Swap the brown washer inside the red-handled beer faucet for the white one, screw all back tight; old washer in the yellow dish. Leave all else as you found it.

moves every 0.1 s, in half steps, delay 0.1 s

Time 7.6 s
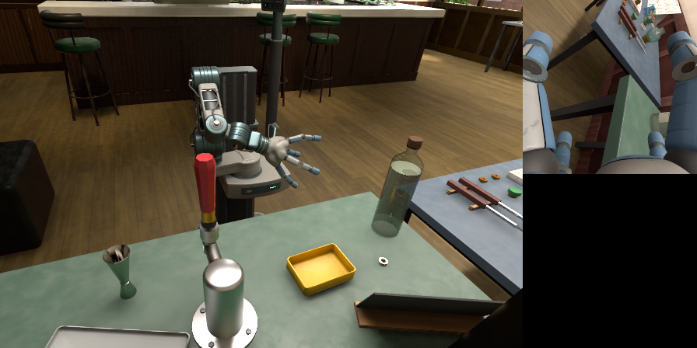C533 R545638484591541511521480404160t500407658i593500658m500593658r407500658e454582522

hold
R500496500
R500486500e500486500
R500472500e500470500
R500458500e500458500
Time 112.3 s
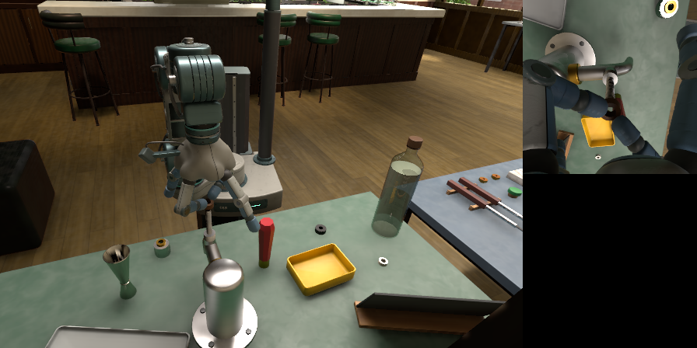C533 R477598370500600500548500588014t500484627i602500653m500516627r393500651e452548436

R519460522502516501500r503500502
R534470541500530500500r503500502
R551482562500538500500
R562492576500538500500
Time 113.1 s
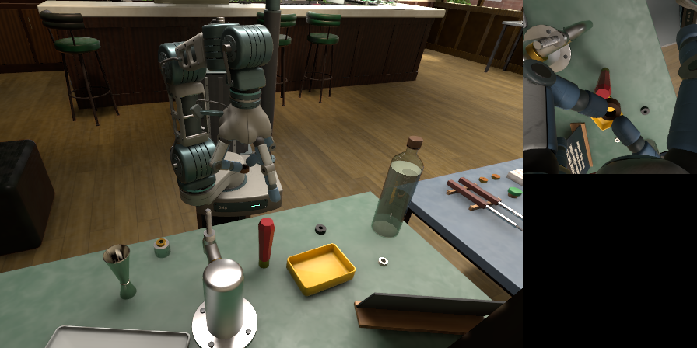C533 R496592392499600499580501560014t500484627i602500653m500516627r397500654e453548446

R568538548501514498500
R570548520503494499500
R576556488503488499500
R577558464500492500500
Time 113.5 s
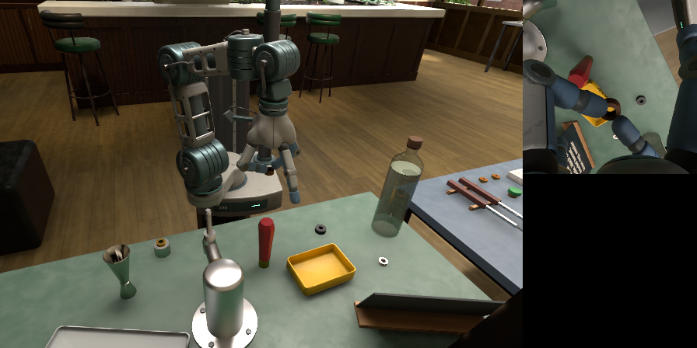C533 R510600400500600500584500554014t500484627i602500653m500516627r397500654e454549445

R578556452500496500500
R578556447500500500500
R577558445499514497500
R575560446499530497500
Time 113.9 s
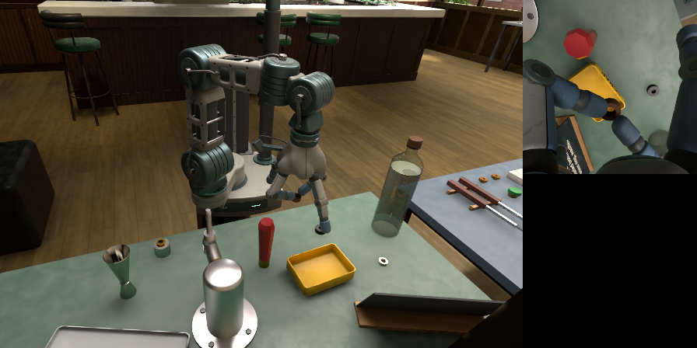C533 R527612391499600501584500555014t500484627i602500653m500516627r397500654e468547436

R570564450498538499500
R563570456498538499500
R547576468498538499500
R529576478499538497500
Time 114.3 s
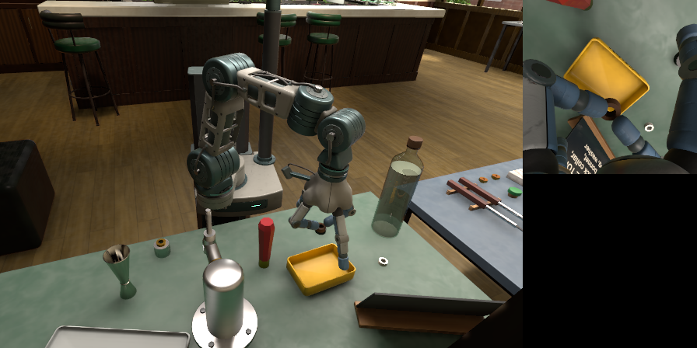C533 R541626381499600501595501531014t500484627i602500653m500516627r397500654e484550426

R514574489497524497500
R504568495
R500542500498502499500
hold
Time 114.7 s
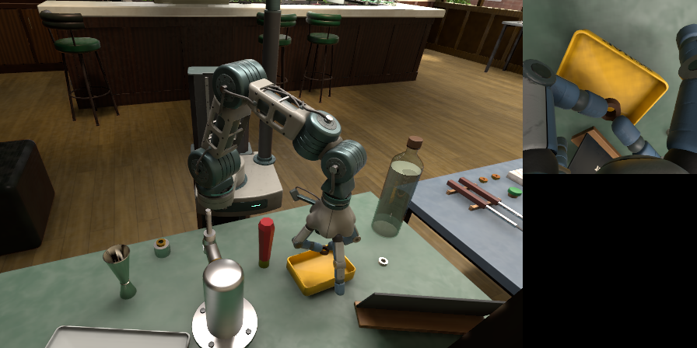C533 R543641379500600500598500517014t500484627i602500653m500516627r397500654e490552422

hold
hold
R498500499
hold
hold
